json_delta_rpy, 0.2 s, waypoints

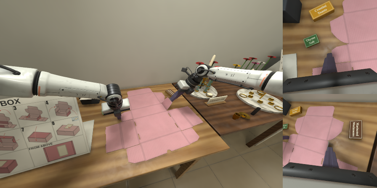R 596 -289 60, 23 39 -89, 24 -91 -33, 0. L 544 65 15, 31 5 -95, 15 -99 -1, 0. Camera 154 -14 489, 78 -12 -62, -16 -99 0

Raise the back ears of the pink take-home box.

{"right": {"position": {"x": -2.3, "y": 27.6, "z": -0.5}, "rotation": {"roll": 1.3, "pitch": -0.1, "yaw": 0.6}}, "left": {"position": {"x": 0.4, "y": -1.9, "z": -1.0}, "rotation": {"roll": -0.5, "pitch": 0.0, "yaw": -0.1}}}
